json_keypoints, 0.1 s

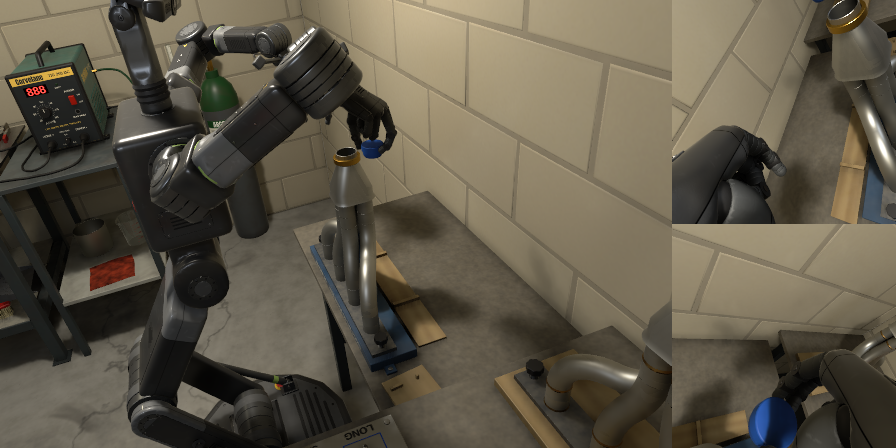R 389 -134 437, -2 2 -100, 74 -67 -2, 38, tips 16 19 124, 25 72 126, 6 70 125, -10 43 56, -22 42 51. L 354 192 396, -3 0 -100, -69 72 2, 36, tips 15 -12 124, 15 -81 125, 6 -44 74, -10 -40 66, -21 -39 59. Base. Camera 69 -1062 876, 19 82 -53, 94 -31 -13
{"right": {"points": [390.9, -135.6, 557.3, 367.5, -114.4, 438.0, 410.1, -153.1, 436.7], "thumb": [16.2, 18.9, 124.4], "index": [24.6, 72.5, 125.6], "middle": [6.4, 70.4, 125.1], "ring": [-10.0, 43.0, 55.8], "little": [-21.8, 41.6, 51.3]}, "left": {"points": [357.4, 191.8, 516.3, 335.0, 212.5, 397.0, 373.5, 172.2, 395.8], "thumb": [14.9, -11.7, 124.3], "index": [14.9, -81.4, 125.3], "middle": [6.3, -43.6, 74.1], "ring": [-9.9, -40.2, 65.7], "little": [-21.0, -38.7, 59.2]}, "base": [0.0, 0.0, 0.000]}

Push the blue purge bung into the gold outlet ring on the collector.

{"right": {"points": [366.0, -97.8, 571.7, 349.9, -82.1, 452.0, 380.6, -111.5, 451.5], "thumb": [20.0, 56.0, 111.3], "index": [22.0, 52.0, 119.8], "middle": [5.7, 52.2, 118.2], "ring": [-10.1, 43.3, 55.6], "little": [-21.1, 40.7, 52.0]}, "left": {"points": [356.7, 192.6, 516.2, 334.3, 213.3, 396.8, 372.9, 173.0, 395.6], "thumb": [15.4, -11.4, 124.3], "index": [15.2, -81.6, 125.3], "middle": [6.3, -43.6, 73.8], "ring": [-10.0, -40.1, 65.8], "little": [-20.7, -38.7, 59.2]}}
